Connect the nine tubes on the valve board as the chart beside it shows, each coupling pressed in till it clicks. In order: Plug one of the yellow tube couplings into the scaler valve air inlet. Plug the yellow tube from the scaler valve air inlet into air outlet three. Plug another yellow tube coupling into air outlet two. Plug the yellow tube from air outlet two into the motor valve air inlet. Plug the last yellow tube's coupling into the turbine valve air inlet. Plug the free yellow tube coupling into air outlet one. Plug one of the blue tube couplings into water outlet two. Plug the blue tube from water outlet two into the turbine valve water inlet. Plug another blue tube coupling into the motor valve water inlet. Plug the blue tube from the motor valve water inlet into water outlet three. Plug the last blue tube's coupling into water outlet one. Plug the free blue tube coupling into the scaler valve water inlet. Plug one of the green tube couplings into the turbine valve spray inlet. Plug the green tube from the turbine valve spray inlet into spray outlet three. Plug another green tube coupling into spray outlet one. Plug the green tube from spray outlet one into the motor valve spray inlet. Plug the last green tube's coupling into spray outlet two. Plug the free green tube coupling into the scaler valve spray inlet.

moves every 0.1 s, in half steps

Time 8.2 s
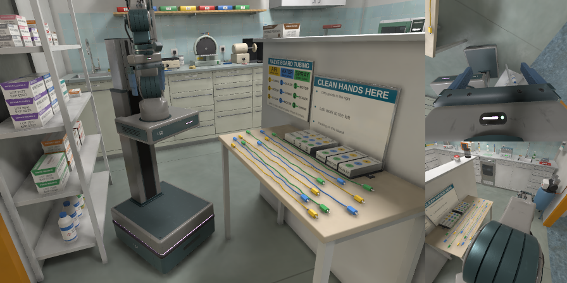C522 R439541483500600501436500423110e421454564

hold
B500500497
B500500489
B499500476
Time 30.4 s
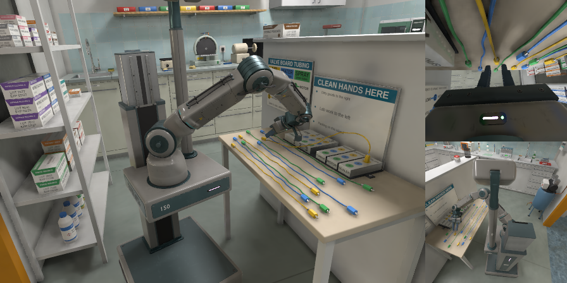C522 R560612547455565561419500441024e531526462

R480522520
R484520519502502499500
R489516518
R493512510
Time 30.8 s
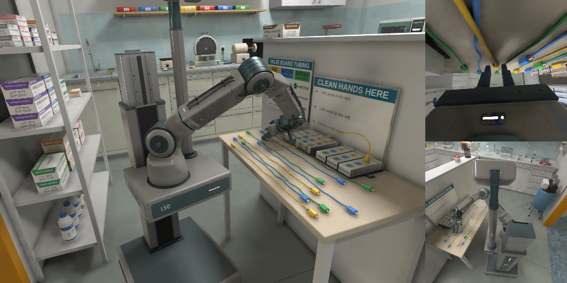C522 R557617550457564563418501443024e531528462

hold
R498502501
R500500500500500500476
hold
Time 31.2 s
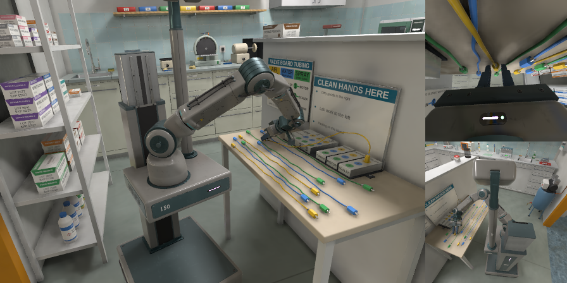C522 R556617551457564563418501443016e532528463

R500500500
hold
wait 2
R500484497494496495500
R501468494486492491500
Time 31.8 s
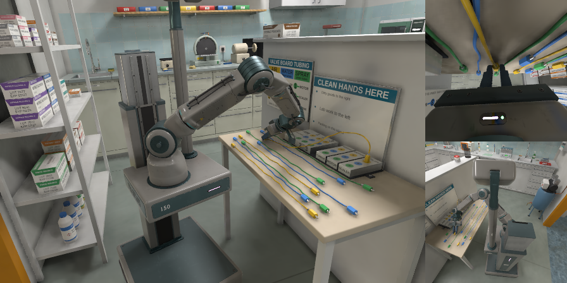C522 R557616551457567561419501442016e531527463

R505458486481488484500
R511458477477482479500
R519462468473478473500
R524468462469476468500
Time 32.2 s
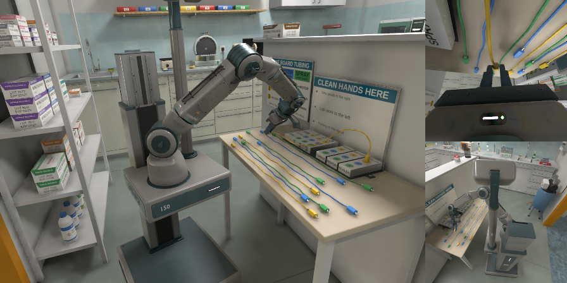C522 R560607546463583542428503431016e524517470

R528472454468474464500
R530474450467474462500
R534476452467474462500
R538476454469474461500
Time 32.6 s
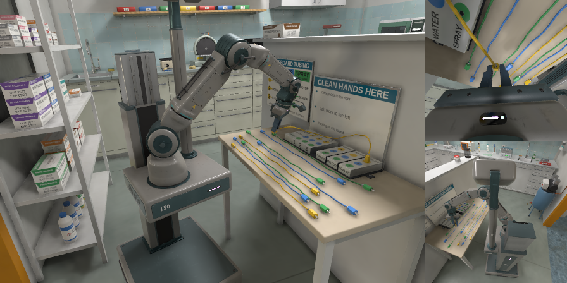C522 R567602536482597516443503418016e515509476

R547478455470474460500
R556482458473474457500
R569488462478474457500
R580492463481474454500
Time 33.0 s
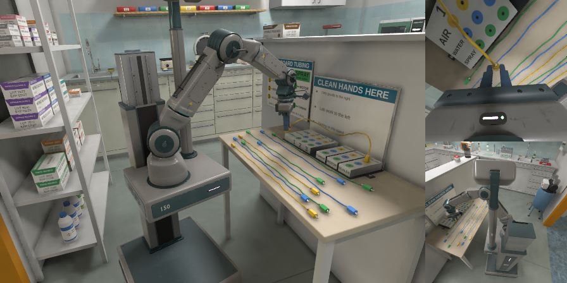C522 R580599527512599498461502408016e508504480

R585492467483474453500
R587494470483474453500
R587496473485476456500
R585498477487478460500
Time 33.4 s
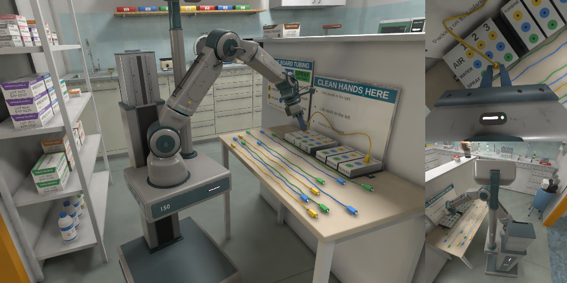C522 R598597521543590492479501402016e507503483

R581504482491480464500
R578512487493482470500
R570516490496488478500
R556516495498492484500
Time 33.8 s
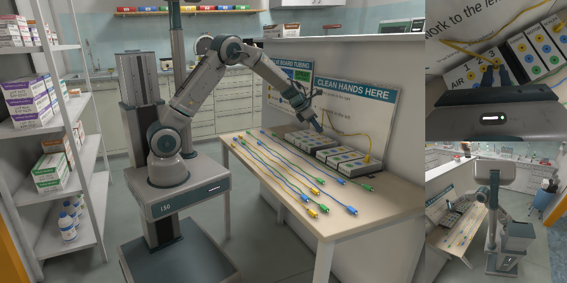C522 R614599518561579494490500401016e510507487

R540512497499494488500
R526510498
R513504500500498497500
R504502499
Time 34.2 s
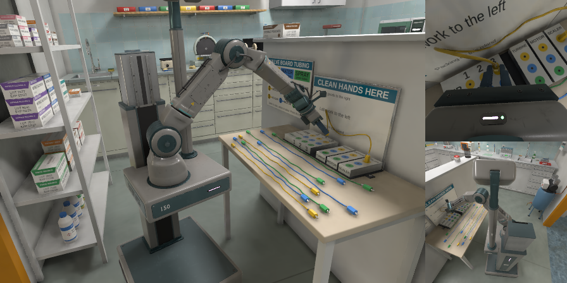C522 R619601518564577495492500400016e513510488

hold
hold
hold
R500510497
R501518494
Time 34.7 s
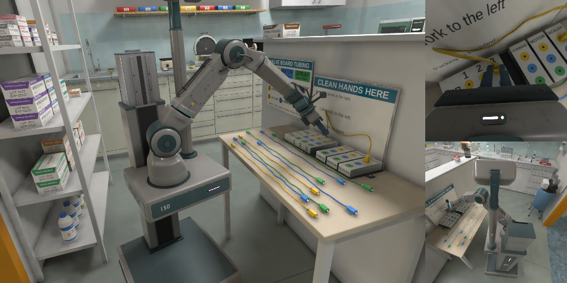C522 R619602518564577495492500400016e513510489

R499520496
R499514498
R500512500
R500516500
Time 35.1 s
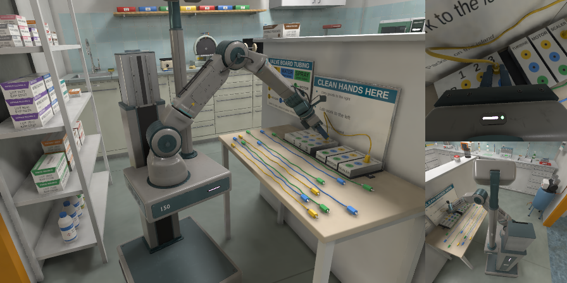C522 R619606517564577495492500400016e514512490

R500520500
R500524500
R500530500
R500534500
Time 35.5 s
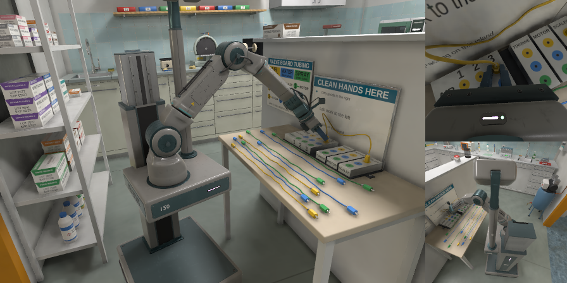C522 R619608517565576495492500400016e514513492

R500532500
hold
R499512498499500506500
R499500498
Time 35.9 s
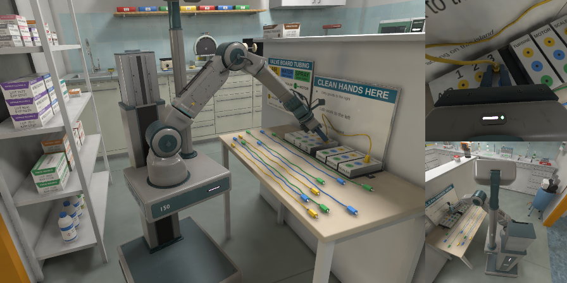C522 R619609517565576495492500400016e514513493

R499498498
hold
hold
R499498498500500500510
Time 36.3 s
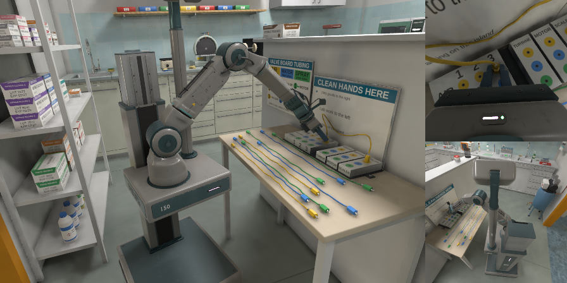C522 R619609517564577495492500400016e515513492

R499498498500500500508
hold
hold
R491490502501502502500
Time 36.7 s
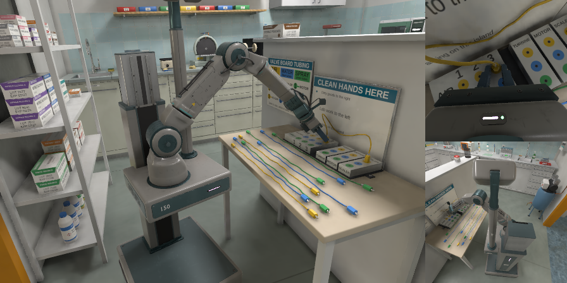C522 R619609517564577495492500400024e515513492

R475472503500502503500
R454454502500504507500
R435444503502510513500
R419448505507516522500
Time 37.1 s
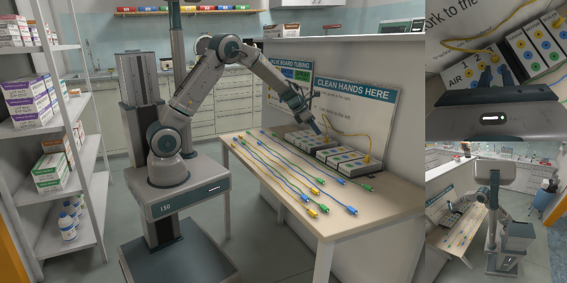C522 R608599518558581493487500401024e509506488

R406458508510522530500
R398476503513528538500
R394490504517530542500
R392502503518532544500
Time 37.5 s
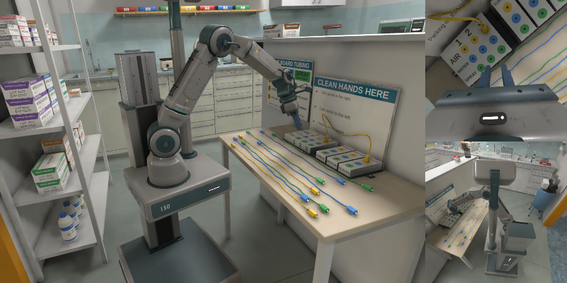C522 R587594519533594492467504406024e502499481

R394506501521532545500
R394506504523532545500
R396504505523534545500
R396506507525534544500e492490466
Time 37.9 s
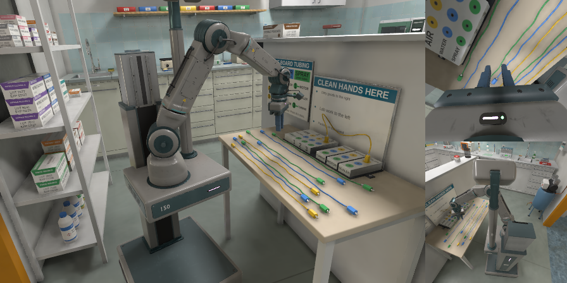C522 R564595519502600503444504417024e498496476

R397512509525532541500
R402516508530532537500
R405520513533532535500
R409524515537532533500
